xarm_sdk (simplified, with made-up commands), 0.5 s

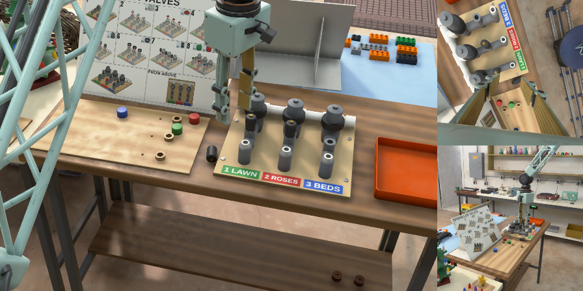R 705 -455 951, 0 -1 -100, -60 80 -1, 64. Base. Camera -273 -190 1662, 75 -18 -63, -21 -98 3
arm.set_servo_cartesian([704.8, -454.7, 951.2, -179.5, -0.3, -143.4])
arm.set_gripper_position(310)
base.move(0.0, 0.0, 0.0)

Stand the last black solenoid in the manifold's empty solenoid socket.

arm.set_servo_cartesian([712.2, -403.5, 896.8, -180.1, -0.3, -107.9])
base.move(0.1, 0.2, 0.0)
